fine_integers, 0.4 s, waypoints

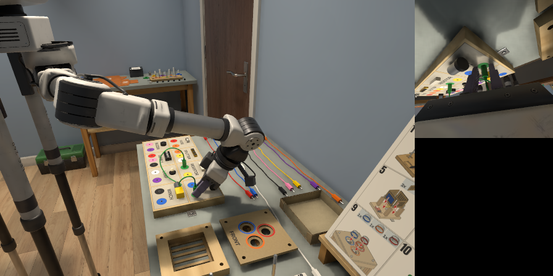R 590 -285 844, -51 29 -81, -50 -87 1, 23. Base. Camera 455 -869 1285, 25 87 -43, 96 -28 -3
58971,-28480,84444,-27563,7366,8928,2309,0,0,0

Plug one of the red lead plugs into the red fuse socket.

60938,-27083,92338,-29795,4056,6737,2309,3,1,0
